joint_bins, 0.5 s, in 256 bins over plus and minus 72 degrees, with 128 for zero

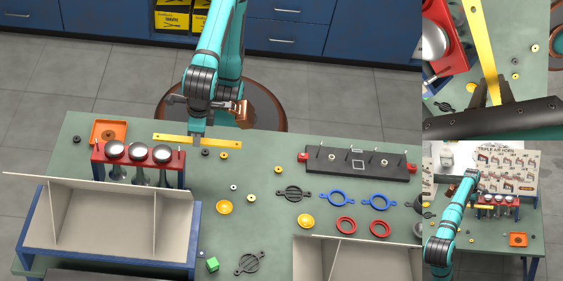R joints 13 -4 101 0 83 -97, 602 -120 172, 0 0 -100, -100 9 0, 23. Camera 1609 -147 1374, -64 4 -77, 0 100 5

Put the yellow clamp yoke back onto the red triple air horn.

142 139 106 128 139 114 29
